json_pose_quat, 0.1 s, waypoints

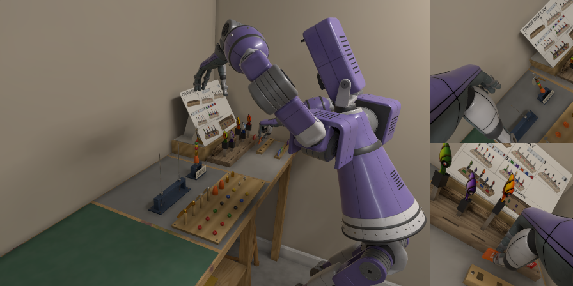R 603 -246 90, 27 10 -96, 92 25 29, 0, tips 15 38 125, 17 53 126, 7 45 65, -10 42 57. L 433 299 463, 0 0 -100, -100 0 0, 96, tips 15 12 123, 21 -106 124, 4 -106 125, -13 -107 122. Base. Camera -340 1065 711, 65 -66 -38, -70 -71 3
{"right": {"position": [0.603, -0.246, 0.090], "rotation": [0.080, 0.600, 0.787, 0.122], "gripper": 0.000, "thumb": [0.015, 0.038, 0.125], "index": [0.017, 0.053, 0.126], "middle": [0.007, 0.045, 0.065], "ring": [-0.010, 0.042, 0.057]}, "left": {"position": [0.433, 0.299, 0.463], "rotation": [0.001, -0.707, 0.707, -0.001], "gripper": 0.096, "thumb": [0.015, 0.012, 0.123], "index": [0.021, -0.106, 0.124], "middle": [0.004, -0.106, 0.125], "ring": [-0.013, -0.107, 0.122]}, "base": [0.000, 0.000, 0.000]}

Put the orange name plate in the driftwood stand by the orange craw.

{"right": {"position": [0.652, -0.196, 0.075], "rotation": [0.111, 0.605, 0.776, 0.137], "thumb": [0.016, 0.047, 0.122], "index": [0.018, 0.043, 0.123], "ring": [-0.010, 0.041, 0.058]}, "left": {"position": [0.433, 0.300, 0.464], "rotation": [0.000, -0.708, 0.707, 0.000]}}
